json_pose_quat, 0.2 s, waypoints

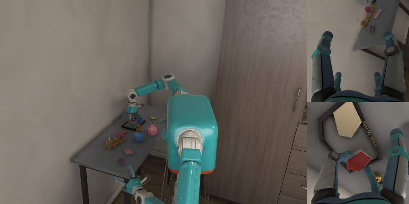R 388 -525 53, 0 0 -100, 17 98 0, 37, tips 0 -24 124, 84 0 117, 0 27 123, -85 0 117. L 345 167 74, 53 -84 -7, -82 -50 -28, 126, tips 0 73 123, 73 0 123, 0 -73 123, -73 0 123. Base. Camera 172 1425 1098, 3 -91 -41, -100 -4 2
{"right": {"position": [0.388, -0.525, 0.053], "rotation": [0.002, -0.088, -0.996, -0.002], "gripper": 0.037, "thumb": [0.000, -0.024, 0.124], "index": [0.084, 0.000, 0.117], "middle": [0.000, 0.027, 0.123], "ring": [-0.085, 0.000, 0.117]}, "left": {"position": [0.345, 0.167, 0.074], "rotation": [0.241, 0.584, -0.440, 0.638], "gripper": 0.126, "thumb": [0.000, 0.073, 0.123], "index": [0.073, 0.000, 0.123], "middle": [0.000, -0.073, 0.123], "ring": [-0.073, 0.000, 0.123]}, "base": [0.000, 0.000, 0.000]}

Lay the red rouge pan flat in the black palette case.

{"right": {"position": [0.403, -0.524, 0.051], "rotation": [0.000, 0.052, -0.999, -0.005], "gripper": 0.023, "thumb": [0.000, -0.017, 0.122], "middle": [0.000, 0.018, 0.121], "ring": [-0.084, 0.000, 0.117]}}
